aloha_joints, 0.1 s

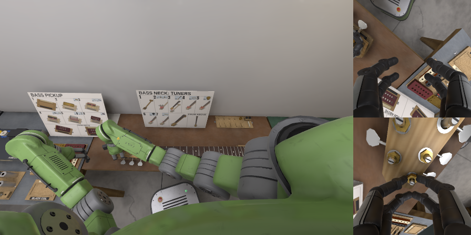R joints -49 26 12 65 150 115 4, 407 240 64, -3 20 -98, -99 -15 0, 14, tips 18 -15 146, 18 15 146, -18 5 143, -18 -7 143. L joints 35 -25 73 65 121 147 19, 385 411 134, 0 -1 -100, -39 92 0, 55, tips 19 36 147, 18 -36 147, -18 -36 147, -18 35 147. Torso joints 839. Base. Head -16 57. Camera 100 -17 792, 52 -15 -84, -28 -96 0
[0.613, -0.444, 1.265, 1.136, 2.108, 2.567, 0.324, 0.44, 0.019, 0.036, 0.147, 0.018, -0.036, 0.147, -0.018, -0.036, 0.147, -0.018, 0.035, 0.147, -0.859, 0.446, 0.209, 1.126, 2.624, 2.016, 0.062, 0.11, 0.018, -0.015, 0.146, 0.018, 0.015, 0.146, -0.018, 0.005, 0.143, -0.018, -0.007, 0.143, 0.839, 0.000, 0.000, 0.000, -0.279, 0.995]

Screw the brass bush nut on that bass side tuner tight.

[0.613, -0.442, 1.264, 1.135, 2.109, 2.566, 0.325, 0.44, 0.019, 0.036, 0.147, 0.018, -0.035, 0.146, -0.018, -0.036, 0.147, -0.018, 0.035, 0.147, -0.889, 0.418, 0.193, 1.192, 2.566, 1.952, 0.627, 0.00, 0.018, -0.004, 0.142, 0.018, -0.002, 0.139, -0.018, -0.001, 0.140, -0.018, 0.000, 0.141, 0.839, 0.000, 0.000, 0.000, -0.279, 0.995]
